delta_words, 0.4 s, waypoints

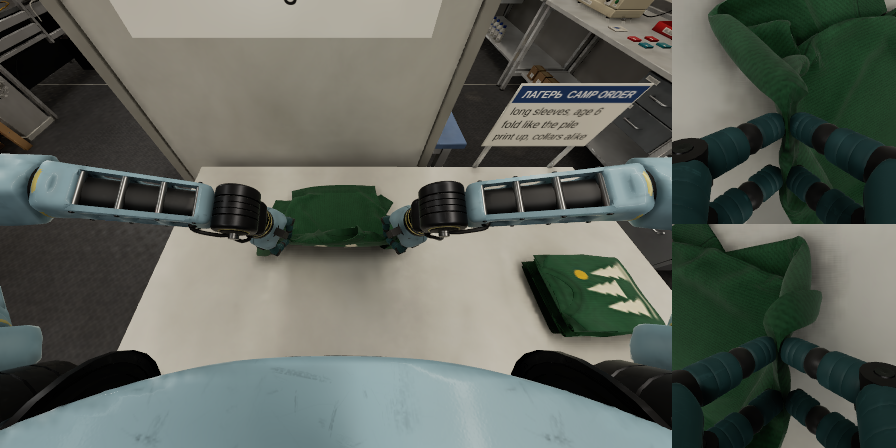R 147 486 280, -7 94 33, 40 33 -86, 0, tips 19 -10 129, 19 5 128, -19 8 129, -19 -8 129. L -139 487 275, 6 94 33, 38 -33 86, 0, tips 19 10 129, 19 -6 128, -19 -8 129, -19 8 129. Base. Head 0 57. Camera 637, 0 84 54, 100 0 0

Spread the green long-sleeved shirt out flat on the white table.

R down 56 near 57 tipnear 6 cw 1 tipright 2t500520489i500473481m500470480r500530479 L down 56 near 56 tipnear 6 ccw 1 tipleft 2t500480489i500529480m500530480r500470480
